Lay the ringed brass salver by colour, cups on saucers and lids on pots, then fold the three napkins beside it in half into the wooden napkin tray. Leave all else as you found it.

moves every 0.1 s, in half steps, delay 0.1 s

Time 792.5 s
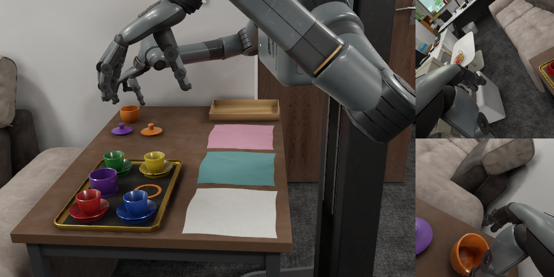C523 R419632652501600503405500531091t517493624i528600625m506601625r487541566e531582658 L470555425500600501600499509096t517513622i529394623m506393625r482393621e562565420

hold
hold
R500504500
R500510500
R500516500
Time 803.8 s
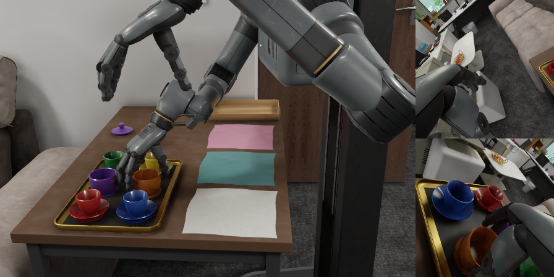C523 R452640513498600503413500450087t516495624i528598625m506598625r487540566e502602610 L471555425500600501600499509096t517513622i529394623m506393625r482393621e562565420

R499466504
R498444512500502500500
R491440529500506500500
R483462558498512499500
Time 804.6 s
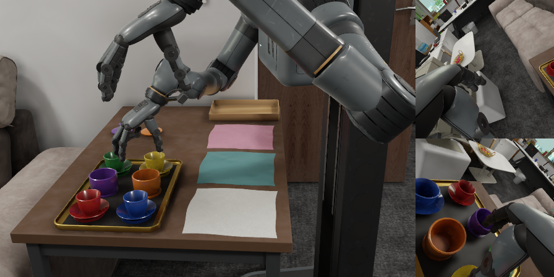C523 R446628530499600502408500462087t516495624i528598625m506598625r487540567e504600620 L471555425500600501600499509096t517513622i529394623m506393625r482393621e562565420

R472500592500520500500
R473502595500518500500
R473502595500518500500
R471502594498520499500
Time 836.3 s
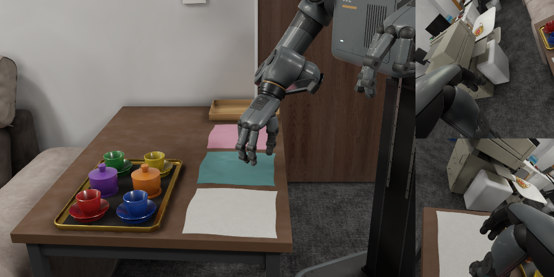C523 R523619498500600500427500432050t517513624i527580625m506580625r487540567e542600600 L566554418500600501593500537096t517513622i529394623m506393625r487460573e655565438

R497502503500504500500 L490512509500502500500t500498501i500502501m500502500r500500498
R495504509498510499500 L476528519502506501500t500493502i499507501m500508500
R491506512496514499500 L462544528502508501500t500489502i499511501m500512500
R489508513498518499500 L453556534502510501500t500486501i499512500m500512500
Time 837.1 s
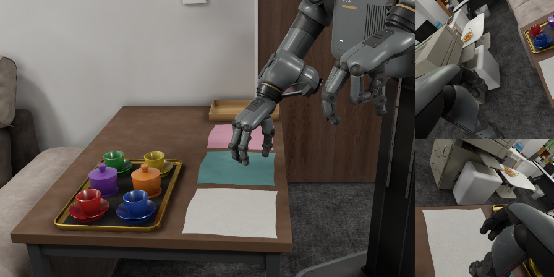C523 R520621501501600497415499447050t517513624i527580625m506580625r487540567e545602602 L553570428500600504596499527068t517497626i527412625m506411625r487460567e654567438

R485508516496522499500 L449562538503510503500t500492499i500504500m500505500
R487508517498522499500 L449560538504512501500t500498500m500502500
R488510515498524499500 L448560536504512501500t500490500i499507499m500507499r500500498
R486510514496522499500 L448560536503510503500t500497500i500501500m500501500r500499500
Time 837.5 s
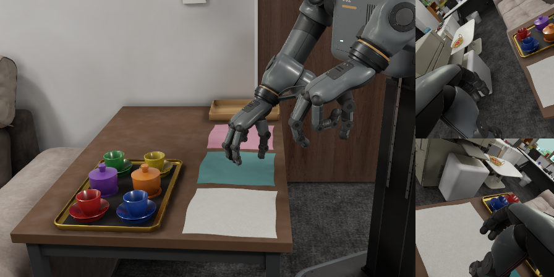C523 R517623505500600494408498462050t517513624i527580625m506580625r487540567e548604603 L541584436500600506598499518056t517492623i527419625m506419625r487460567e650568437

R488510515496522499500 L449562538503510503500t500495500r500500501
R488508515496522500500 L449560538504512501500r500500501
R485508516496522500500e506504500 L448560536504512501500
R485510516498522499500e504502500 L447562538503510503500
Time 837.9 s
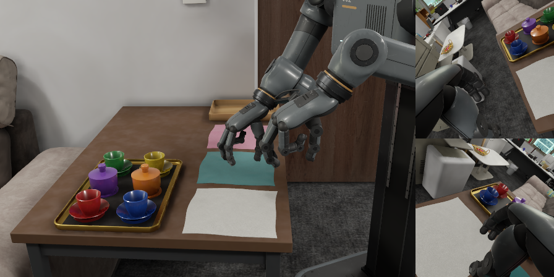C523 R514626508499600490402497480050t517513624i527580625m506580625r487540567e552606603 L529599446500600509600499508051t517487624i527420625m506420625r487460567e639572436

R485510516498522499500 L449560538503510503500
R488510515496522499500 L449560538502512501500
R488510515496522499500 L450560537502512501500
R489514513496522499500 L447560538503510503500
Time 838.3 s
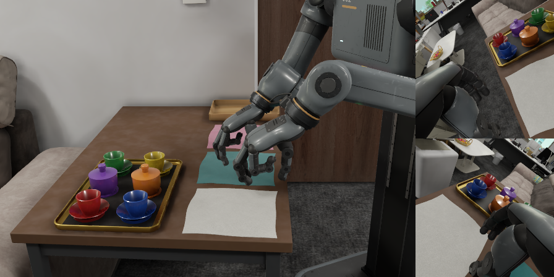C523 R511627511498599488400498495050t517513624i527580625m506580625r487540567e553607603 L519611453500599511600500501050t517487624i527420625m506420625r487460567e631578438

R491522507498518499500 L447562538503510503500
R493528502497514501500 L452562535504512501500
R494534498 L459564534504510501500
R496538494500504500500 L471566532501506503500
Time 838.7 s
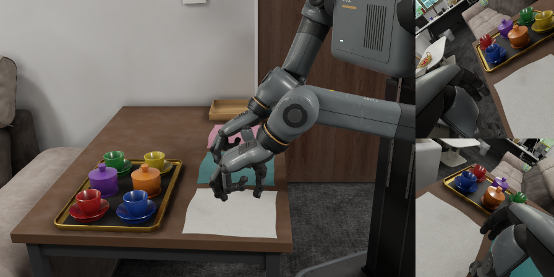C523 R508632512497599486400498509050t517513624i527580625m506580625r487540567e556608602 L507624461500599513600501492050t517487624i527420625m506420625r487460567e620584442

R499538491 L484566524
R499534491 L496560518
R498530493e496498500 L501550513
R500524496 L503536510
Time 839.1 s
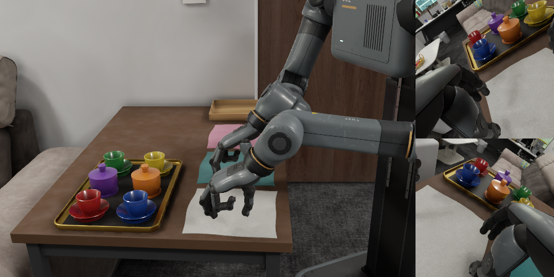C523 R508640511497599487401498511050t517513624i527580625m506580625r487540567e557608601 L503638467500599514599501489050t517487624i527420625m506420625r487460567e616590447

R499512497 L502520505
R501504498
hold
hold
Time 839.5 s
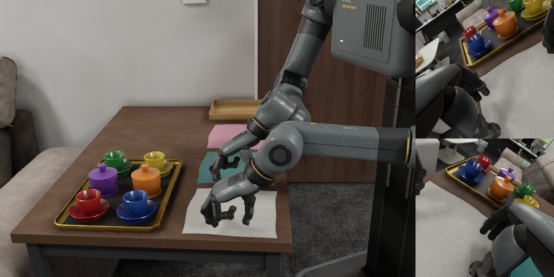C523 R508643510497599487401498511050t517513624i527580625m506580625r487540567e557608601 L503644468500599514599502489050t517487624i527420625m506420625r487460567e616592449

R499504502 L499502502
R501508503 L499508502
R500514504 L499512504502500501500
R500516504 L498514506
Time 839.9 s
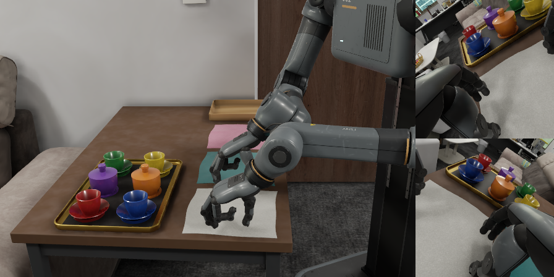C523 R508645510497599487401498511050t517513624i527580625m506580625r487540567e557608601 L503645469500599514599502489050t517487624i527420625m506420625r487460567e616592449

R501514503 L498514506
R500510500 L500510504
R500504500499500502500 L501504503
hold
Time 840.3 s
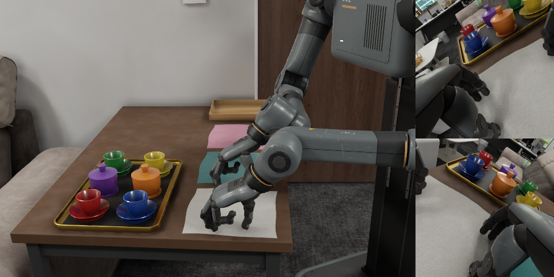C523 R508647511496599487401498511050t517513624i527580625m506580625r487540567e558608602 L503647470499599514599502489050t517487624i527420625m506420625r487460567e616593450

L500500500
hold
R500500500
R500502500 L500502500
R500506500 L500506500
R500508500 L499508502
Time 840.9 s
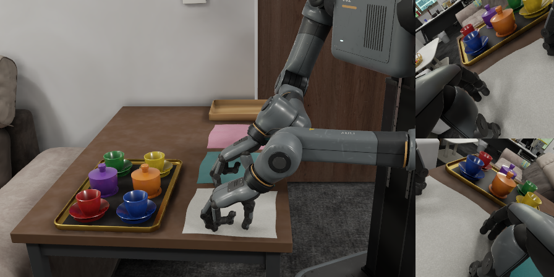C523 R508647511496599486401497511050t517513624i527580625m506580625r487540567e558608602 L503647470499599514599502489051t517487624i527420625m506420624r487460567e616593450

R501508498
Lt500499500
Lt500498500
hold
L500510500
hold
Rt501500499 Lt500497500
R498508499
Rm500499500
Rt500503500i500497500m500497500 Lt500496500i500503500m500502500
Rt500505501i500495500m500495501 Lt500494500i500505500m500505500
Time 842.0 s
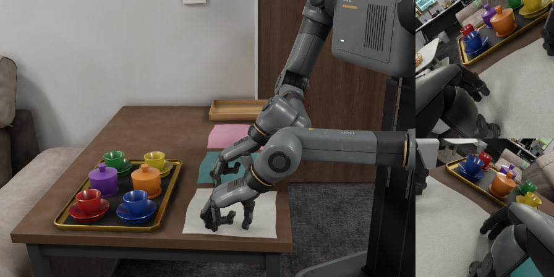C523 R508648511495599486401497511050t517513623i527580625m506580624r487540567e558608602 L503647470499599514599502489051t517488624i527420625m506420624r487460567e616593451

R501508498 L500508500
Ri499494500m500495500 Li500505500
Rt500505500i499494500m500500499 Lt500499500i500505500m500505500
Ri499494500 Li500505500m500505500
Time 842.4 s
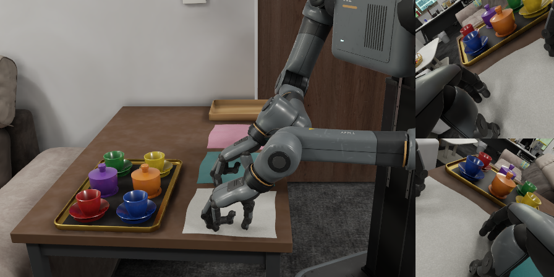C523 R508647511495599486401497511045t517515624i526575625m506579625r487540567e558608602 L503647470499599514599502489046t516487624i526425625m506423624r487460567e616593451

Rt500505500i499494500m500501500 Li500505500
R497508501t500505500i499494500 Li500505500m500505500
Rt500505500i499494500 L503510499t500499500i500505500m500505500
Rt500506500i499494500 Li500505500m500505500
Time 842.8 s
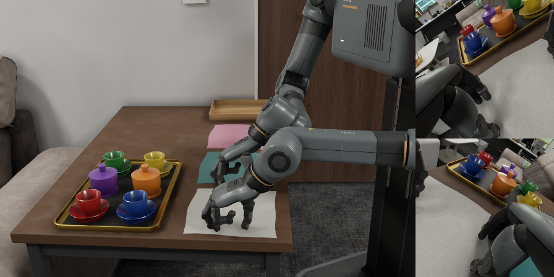C523 R508648510496599486401498511039t517517624i525567625m506579624r487540567e558608602 L503647470499599514599503489042t516488624i525431625m506426625r487460567e616593451

Rt500507499i499494499 Li499505500m500506500
Ri499493499 Li499505500
Rt500503499 Li499505500
Ri500496500 L503512499i499506500m500507499
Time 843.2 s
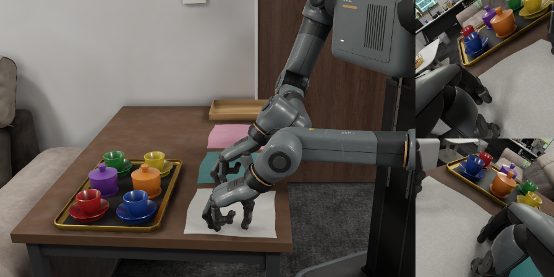C523 R508648510496599486401498511033t516520624i525559624m506579624r487540567e558608602 L502647470498599514599503489038t516487624i525437625m506428625r487460567e616593451

R497506501i500496500 Li499506500
Ri500496500 Li499506500
R497508501i500496500 Li499506500m500506500
Ri500496500 L503510499i499506500m500506500
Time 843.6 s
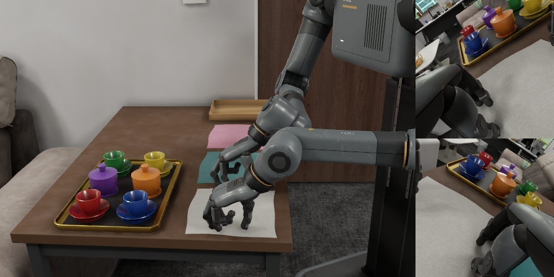C523 R508648510496599486401497511030t517520623i524554624m506578624r487540567e558608602 L502647470498599514599503489033t516487624i524444625m506431625r487460567e616593451

Ri500496500 Li499507499
Ri500495499 Lm500507499
Rt501507499i500498499m500498500 Lm500507499
Rt501517497i500495497m500493499r500500497 Lm500507499
